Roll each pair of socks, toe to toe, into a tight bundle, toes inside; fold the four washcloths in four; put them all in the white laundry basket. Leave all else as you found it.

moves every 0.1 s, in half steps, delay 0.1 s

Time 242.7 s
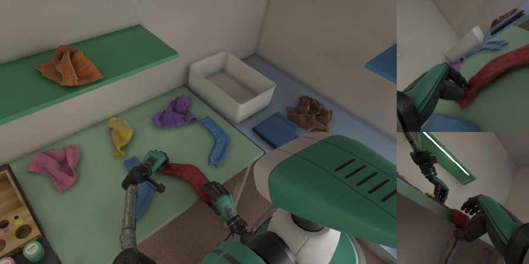C546 R530754406445540573475408532057t515510624i521583625m504583625r487584622l472586610e624723411 L486749436523587544459550423000t515458623i521445626m504447625r487451622l473449609e476706317

R500496503t500503500i500498500m500498500r500498500l500499500
R500496500t500501500m500499500r500495500l500495500
R501496499t500505500i500497500m500498500r500494500l500494500
R503496497t500502500i500498500m500498500r500498500l500500499
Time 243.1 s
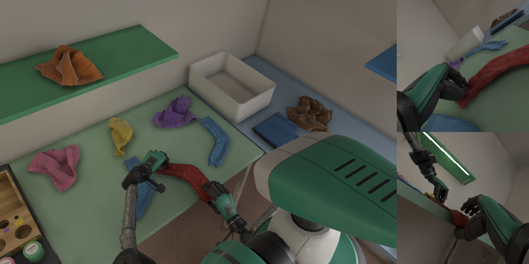C546 R530753406445540573475408532052t515514624i521581625m504581625r487579622l472581610e624722411 L486749436523587544459550423000t515458623i521445626m504447625r487451622l473449609e476706317

R503496497t500504500i500495500m500495500r500495500l500498499
R501496499t500504500i500495500m500495500l500496500
R501496499i500493500m500493500r500495500
R501496499t500504500m500495500r500495500l500494500
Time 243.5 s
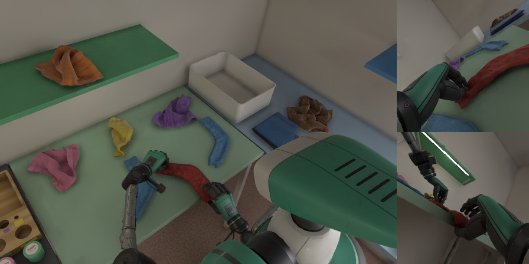C546 R531752406445540573475408532042t515519624i521575625m504576625r487574622l472577609e625722411 L486749436523587544459550423000t515458623i521445626m504447625r487451622l473449609e476706317

R501496499t500506500i500495500m500495500r500494500l500495500
R500496497499500499500i500495500m500495500r500494500l500495500
R502496496t500505500i500493500m500492500r500494500l501495500
Rt500504500m500495500r500494500l501495500
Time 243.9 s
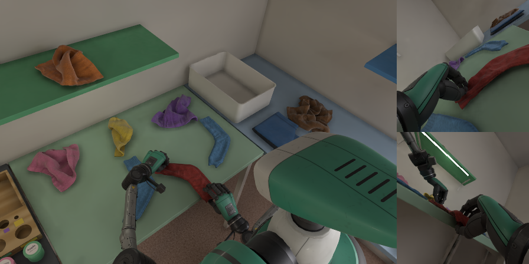C546 R531752406446541573475409532029t515524624i521569625m504569625r487567622l472571609e625722412 L486749436523587544459550423000t515458623i521445626m504447625r487451622l473449609e476706317

R501498499t500506500i500495500m500494500r500494500l500495500
R501496499t500510500i500495500m500495500r500494500l500495500
R501496499499500499500t500504500i500495500m500495500r500494500l500495500
R501498499t500504500i500495500m500494500r500494500l500495500
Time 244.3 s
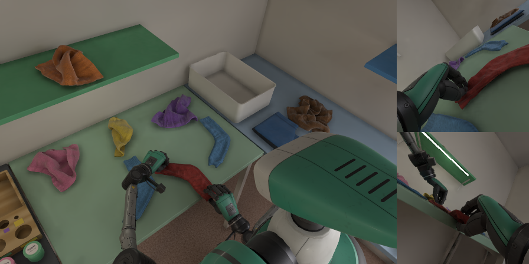C546 R531751405446541573475409532014t515532624i521562626m504562626r487559622l472564609e625722412 L486749436523587544459550423000t515458623i521445626m504447625r487451622l473449609e476706317

R501498499t500504500i500495500m500494500r500494500l500495500
R501498499i500494500m500494500r500494500l500495500
Rt500505500i500494500m500494500r500494499l500495500
Rt500505500i500494500m500494500r500494499l500495500
